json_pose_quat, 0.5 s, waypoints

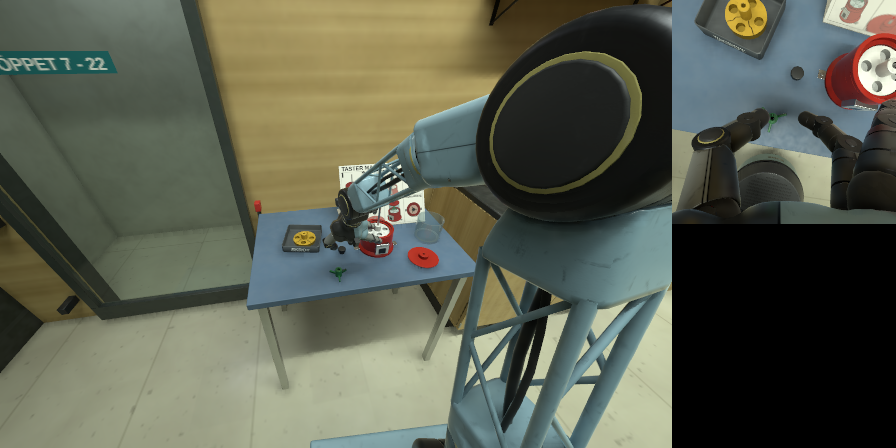R 675 106 152, 46 7 -89, 24 -97 5, 39, tips 0 -32 176, 30 123 159, 0 30 178, -30 124 157. Base. Head -6 35. Camera 27 195 701, 81 -8 -58, -10 -100 0
{"arm": {"position": [0.675, 0.106, 0.152], "rotation": [0.003, -0.963, -0.125, -0.239], "gripper": 0.039, "thumb": [0.000, -0.032, 0.176], "index": [0.030, 0.123, 0.159], "middle": [0.000, 0.030, 0.178], "ring": [-0.030, 0.124, 0.157]}, "base": [0.000, 0.000, 0.000], "head": [-0.096, 0.619]}

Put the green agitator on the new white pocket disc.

{"arm": {"position": [0.662, 0.123, 0.038], "rotation": [0.000, -0.966, -0.110, -0.232], "index": [0.030, 0.125, 0.157]}}
